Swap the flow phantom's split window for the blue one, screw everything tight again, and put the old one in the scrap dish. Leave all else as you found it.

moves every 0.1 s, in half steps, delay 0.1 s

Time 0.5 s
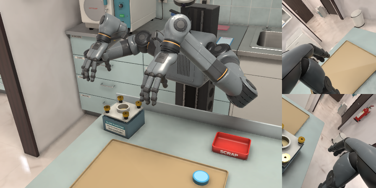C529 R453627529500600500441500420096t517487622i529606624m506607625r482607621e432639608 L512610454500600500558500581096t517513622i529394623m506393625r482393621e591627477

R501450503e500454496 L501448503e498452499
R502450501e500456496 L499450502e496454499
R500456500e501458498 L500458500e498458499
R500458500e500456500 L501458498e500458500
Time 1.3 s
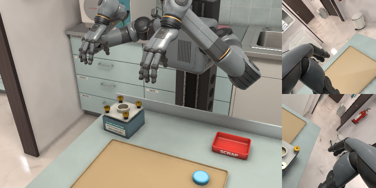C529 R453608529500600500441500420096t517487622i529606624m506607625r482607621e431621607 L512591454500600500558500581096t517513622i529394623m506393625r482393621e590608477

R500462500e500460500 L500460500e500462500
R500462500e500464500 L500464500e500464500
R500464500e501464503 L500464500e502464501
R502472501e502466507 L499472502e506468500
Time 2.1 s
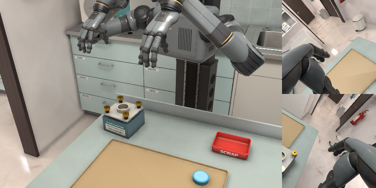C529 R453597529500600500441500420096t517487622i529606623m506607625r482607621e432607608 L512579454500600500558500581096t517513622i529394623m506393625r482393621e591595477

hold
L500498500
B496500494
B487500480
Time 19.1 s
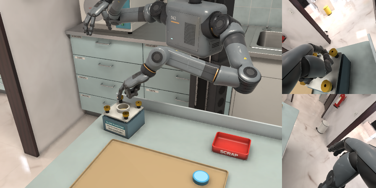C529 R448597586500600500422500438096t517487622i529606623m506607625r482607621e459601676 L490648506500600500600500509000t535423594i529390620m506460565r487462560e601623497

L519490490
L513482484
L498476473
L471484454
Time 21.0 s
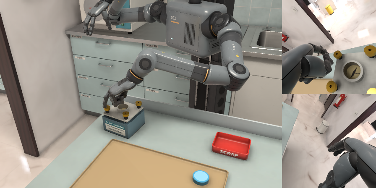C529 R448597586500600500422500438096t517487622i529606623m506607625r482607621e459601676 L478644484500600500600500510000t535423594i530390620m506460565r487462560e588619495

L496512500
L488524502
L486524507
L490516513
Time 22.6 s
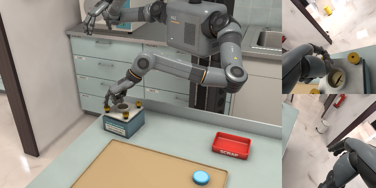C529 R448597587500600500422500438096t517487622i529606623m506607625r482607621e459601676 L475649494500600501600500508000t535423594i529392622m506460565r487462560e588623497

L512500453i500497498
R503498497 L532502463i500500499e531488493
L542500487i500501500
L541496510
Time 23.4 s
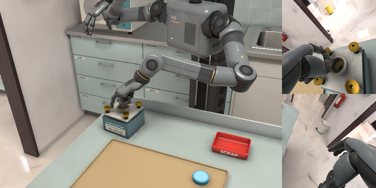C529 R448596586500600500422500438096t517487622i529606623m506607625r482607621e459601676 L484649492500600500600500510000t535423594i529391621m506460565r487462560e595621496

L459500512
L456500491
L467500470
L484500453
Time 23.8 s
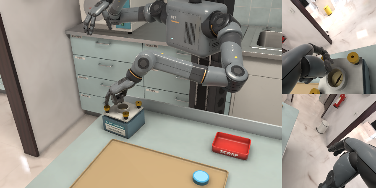C529 R448596587500600500422500438096t517487622i529606623m506607625r482607621e459601676 L475648494500600500600500508000t535423594i529391621m506460565r487462560e586621496

L510500452i500497498
L533500461i500499499
R504498500 L545500485
L541498510
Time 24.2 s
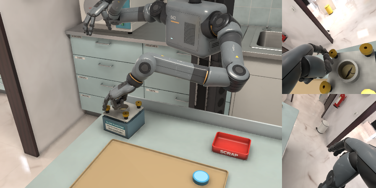C529 R448596586500600500422500438096t517487622i529606623m506607625r482607621e459601676 L479649486500600500600500509000t535423594i530387619m506460565r487462560e589620496

R499500502 L528498528
R497500503 L510500540i500501501
L487500544i500501501
L469500535i500500501
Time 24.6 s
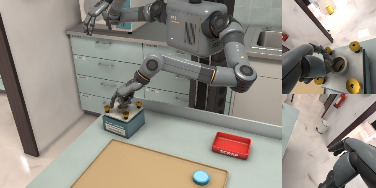C529 R448596586500600500422500437096t517487622i529606623m506607625r482607621e459601676 L484649492500600500599500510000t535423594i530390621m506460565r487462560e596621496

L458498513
R498502499 L455500493i500497499
L467500470i501493497
L484500453i501493497
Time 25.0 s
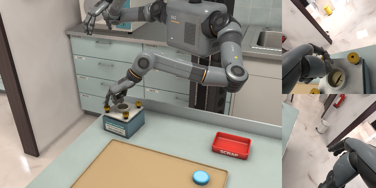C529 R448596587500600500422500438096t517487622i529606623m506607625r482607621e459601676 L476648495500600501600500509000t535423594i529393622m506460565r487462560e588622496

L509500450
R504498495 L530500462i500501500
L542500487i500503501
L541498510i500502501
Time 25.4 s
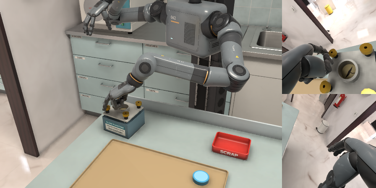C529 R448596586500600500422500438096t517487622i529606623m506607625r482607621e459601676 L479649486500600500600500509000t535423594i530387620m506460565r487462560e589620496

L527498530i500502501
R499502504 L508498540
L486500540
L470500531
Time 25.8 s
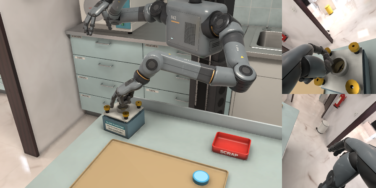C529 R448597586500600500422500438096t517487622i529606623m506607625r482607621e459601676 L483648492500600500600500510000t535423594i529391621m506460565r487462560e595621496

L461500512
R498500499 L456500491i500496498
L467500470
L484500453i501494498
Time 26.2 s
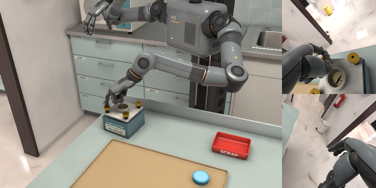C529 R448596587500600500422499438096t517487622i529606623m506607625r482607621e459601676 L476648495500600501600500508000t535423594i529394622m506460565r487462560e588622497

L511500451i500496498
R504498495 L533500459i500498499
L543500485
L541498510i500501501
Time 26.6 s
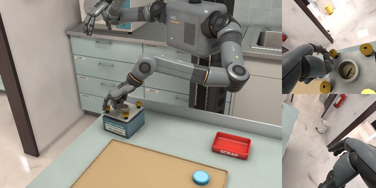C529 R448597586500600500422500438096t517487622i529606623m506607625r482607621e459601676 L479648486500600501600500509000t535423594i530387619m506460565r487462560e589621496

L527500530i500502501
R499500504 L508500540
L487500544i500502501
L470500533
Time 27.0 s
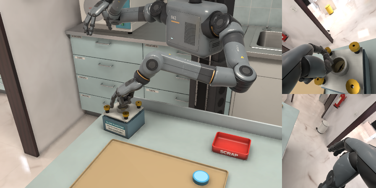C529 R448596586500600500422500437096t517487622i529606623m506607625r482607621e459601676 L484648492500600500599500510000t535423594i529391621m506460565r487462560e595621496

L460498514
L456502491
R497502497 L468500468
L484500453i501495498
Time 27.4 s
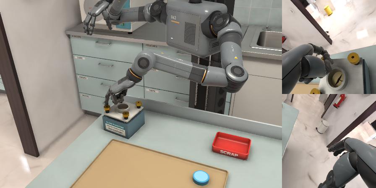C529 R448596587500600500422500438096t517487622i529606623m506607625r482607621e459601676 L476648495500600501600500509000t535423594i529393622m506460565r487462560e588622497

L510500452i500497499
R504498495 L530500462e527488491
L525500480
Li500502501
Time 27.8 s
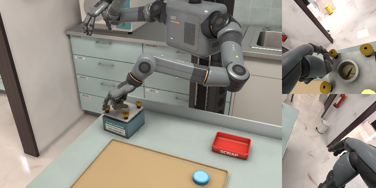C529 R448596586500600500422500438096t517487622i529606623m506607625r482607621e459601676 L478648486500600500600500509000t535423594i530387620m506460565r487462560e589620495

L497498501i500502501
R497502503 L495500502
L497500501i500502500
Li500501500
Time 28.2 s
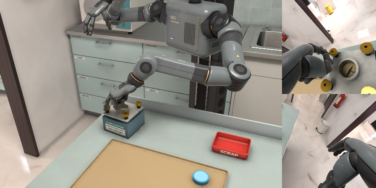C529 R447597586500600500422500438096t517487622i529606623m506607625r482607621e459601676 L478648486500600500600500510000t535423594i530389621m506460565r487462560e590620495

hold
hold
L517500507
L533500515
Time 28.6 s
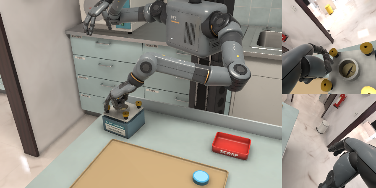C529 R448597586500600500422500438096t517487622i529606623m506607625r482607621e459601676 L479648486500600500600500510000t535423594i530390621m506460565r487462560e590620495

L531500530
L515500543
L489500543
L470500531
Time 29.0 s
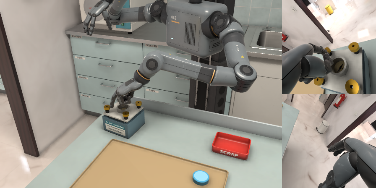C529 R448596586500600500422500438096t517487622i529606623m506607625r482607621e459601676 L484648492500600500599500510000t535423594i529390621m506460565r487462560e595621496

L459500512
L456502491
L468500468
L486500454i501494498
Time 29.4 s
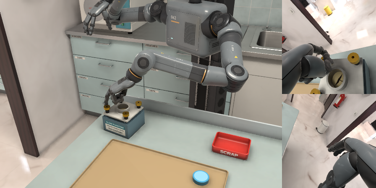C529 R448596587500600500422500438096t517487622i529606623m506607625r482607621e459601676 L476648495500600501600500509000t535423594i529392621m506460565r487462560e588621496

L512500453
R503498497 L532500463
L542500487i500501500
L541498510i500501500
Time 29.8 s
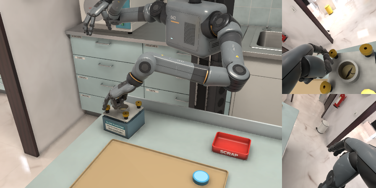C529 R448596586500600500422500438096t517487622i529606623m506607625r482607621e459601676 L480648486500600500600500510000t535423594i530387620m506460565r487462560e591620495

L528498528i500501500
R499502504 L510500540i500502501
L487500544i500502501
L469500535
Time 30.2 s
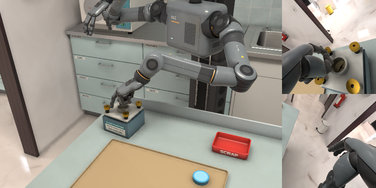C529 R448597586500600500422500437096t517487622i529606623m506607625r482607621e459601676 L484648492500600500599500510000t535423594i530390621m506460565r487462560e596621496

L458500513
L456500491
L468500468
L486500454i501494498
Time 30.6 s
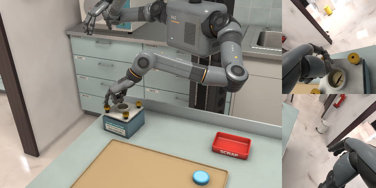C529 R448597587500600500422500438096t517487622i529606623m506607625r482607621e459601676 L476648495500600501600500509000t535423594i529393622m506460565r487462560e588621496

R501498496 L510500452i500497499
R504498495 L532500463
L543500485
L542498508
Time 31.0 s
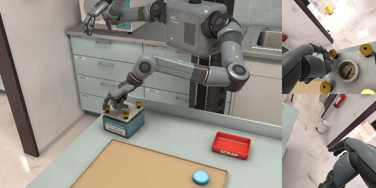C529 R448597586500600500422500438096t517487622i529606623m506607625r482607621e459601676 L479648486500600500600500509000t535423594i530386619m506460565r487462560e589620495

L527498530
R499500504 L507498542i500502500
L487500544i500501500
L469500535i500501500
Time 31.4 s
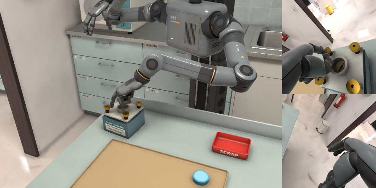C529 R448596586500600500422500437096t517487622i529606623m506607625r482607621e459601676 L484648492500600500599500510000t535423594i529391621m506460565r487462560e595621496

L459500512
L456500491
L468502468
L484502453i501495498
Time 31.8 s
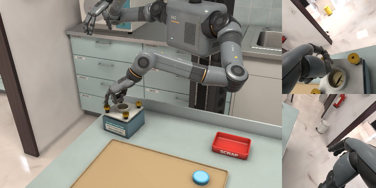C529 R448596587500600500422500438096t517487622i529606623m506607625r482607621e459601676 L476648495500600501600500509000t535423594i529393621m506460565r487462560e588622496

L511500451i500497499
R503498497 L529500460i500499500
R505498498 L525500480
Li500502501
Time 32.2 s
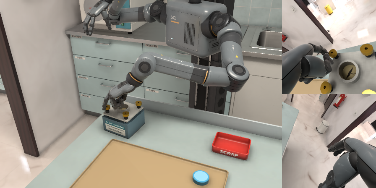C529 R448596586500600500422500438096t517487622i529606623m506607625r482607621e459601676 L478648486500600501600500509000t535423594i530388620m506460565r487462560e589620496

Li500502501
R497502503 L495500502
hold
hold
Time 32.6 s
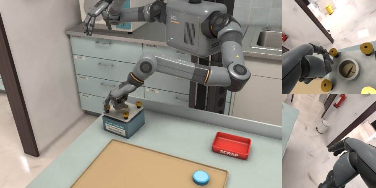C529 R448597586500600500422500438096t517487622i529606623m506607625r482607621e459601676 L478648486500600500600500510000t535423594i530389621m506460565r487462560e590620495

L519498506
L535498516
L529500531i500501500e531498497
L512500541
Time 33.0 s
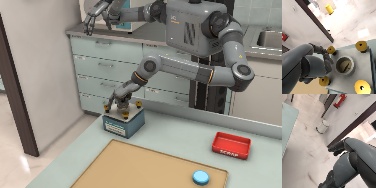C529 R448597586500600500422500438096t517487622i529606623m506607625r482607621e459601676 L483648488500600500599500510000t535423594i530389621m506460565r487462560e593620495

L489500545
R497500503 L471498536
L464494520
L468490509
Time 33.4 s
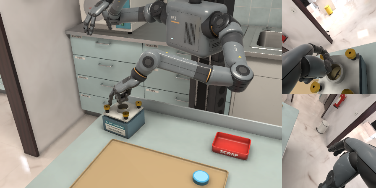C529 R448596587500600500422500438096t517487622i529606623m506607625r482607621e459601676 L479647496500600500600500510000t535423594i529391621m506460565r487462560e590621496

L486482497
L505476483
L530482462
R503500499 L550494445
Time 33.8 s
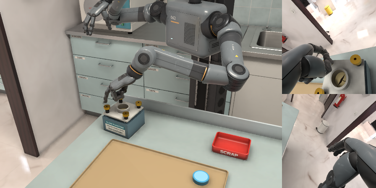C529 R448596587500600500422500438096t517487622i529606623m506607625r482607621e459601676 L478644494500600500600500509000t535423594i530390620m506460565r487462560e588620495

L560502436
L560502436
L553502442
L545502451
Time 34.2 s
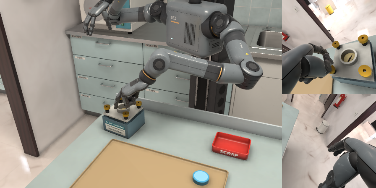C529 R448597586500600500422500438096t517487622i529606623m506607625r482607621e459601676 L491644480500600500600500510000t535423594i530390620m506460565r487462560e600617494

R499500504 L535502460
L527500470
R500500500 L516500483
hold
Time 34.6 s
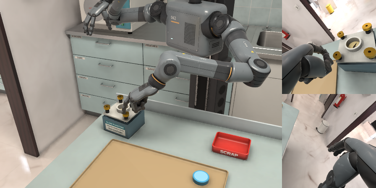C529 R448597587500600500422500438096t517487622i529606623m506607625r482607621e459601676 L498644472500600500600500509000t535423594i530390620m506460565r487462560e607615494

hold
hold
hold
L493512502
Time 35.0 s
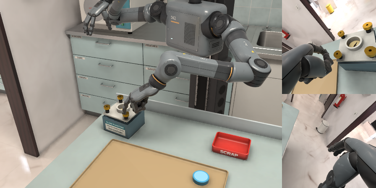C529 R448597586500600500422500438096t517487622i529606623m506607625r482607621e459601676 L498644472500600500600500509000t535423594i530390620m506460565r487462560e607615494

L488524504
L486524509
L491516512
L506508507
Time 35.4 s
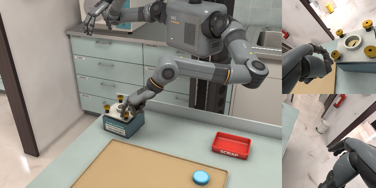C529 R448597586500600500422500438096t517487622i529606623m506607625r482607621e459601676 L496648473500600501600500510000t535423594i530390620m506460565r487462560e605617495

L523502503
L535498505
L540498514
L529500529
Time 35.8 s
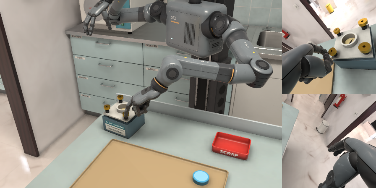C529 R448597586500600500422500438096t517487622i529606623m506607625r482607621e459601676 L501648474500600500600500510000t535423594i530388620m506460565r487462560e610616495

L513502542i500502501
L490502546
L470500533
L458500513i500498499
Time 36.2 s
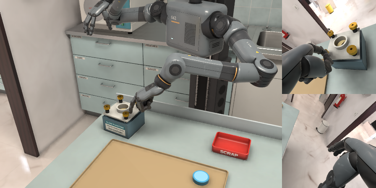C529 R448596587500600500422500438096t517487622i529606623m506607625r482607621e459601676 L502648482500600500600500510000t535423594i529394622m506460565r487462560e614616496

L456500491
L469500469i501495498
L486500454i501494498
L511500455i500497499
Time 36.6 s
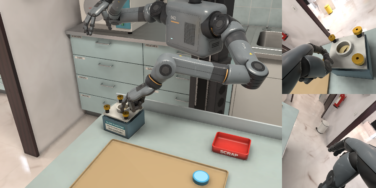C529 R447597587500600500422500438096t517487622i529606623m506607625r482607621e459601676 L494648480500600500600500509000t535423594i530389620m506460565r487462560e606618495

R503498497 L531500465
L542500487i500502501
L541498510
L527498530i500503501
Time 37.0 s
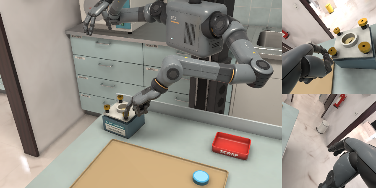C529 R448596586500600500422500438096t517487622i529606623m506607625r482607621e459601676 L501649474500600500600500510000t535423594i530388620m506460565r487462560e610616495

R499500504 L509500542i500503501
L487500542
L470500531
L459500512i500497499
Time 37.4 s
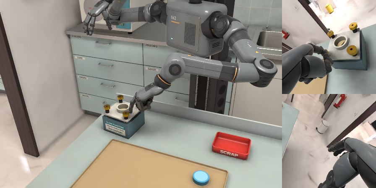C529 R448596587500600500422500438096t517487622i529606623m506607625r482607621e459601676 L502648482500600500600500510000t535423594i529395622m506460565r487462560e614616496

L456502491i501495499
L468500468i501495498
L486500454i501494498
L510500454i500497499
